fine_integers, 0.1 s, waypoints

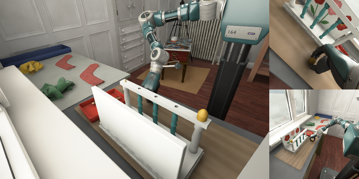R 471 -217 31, 0 0 -100, 98 20 0, 20, tips 15 29 124, 23 64 125, 6 63 125, -10 40 59, -21 40 53. Base. Camera 952 134 484, -59 -59 -55, -68 73 -5
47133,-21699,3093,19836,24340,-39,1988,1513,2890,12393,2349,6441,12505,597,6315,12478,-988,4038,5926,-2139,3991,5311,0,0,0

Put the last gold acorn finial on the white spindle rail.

48002,-22028,9050,18378,25486,274,511,1614,4183,12053,2256,5793,12320,589,5806,12285,-990,4192,5641,-2152,4141,5068,-8,-59,0
